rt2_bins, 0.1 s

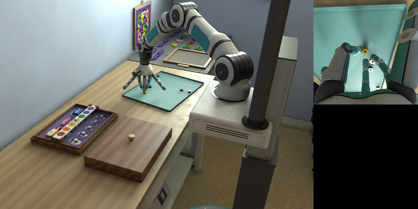R 591 -392 41, 0 1 -100, 40 -91 -1, 28, tips 0 -22 147, 113 -37 129, 13 18 147, -13 18 147, -113 -37 129. Base. Camera -75 1198 866, 30 -83 -48, -93 -36 4

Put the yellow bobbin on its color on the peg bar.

0 128 127 127 128 128 126 209 128 128 128 128 128 128 128 128 128 128 128 128 128 128 128 128 128 128
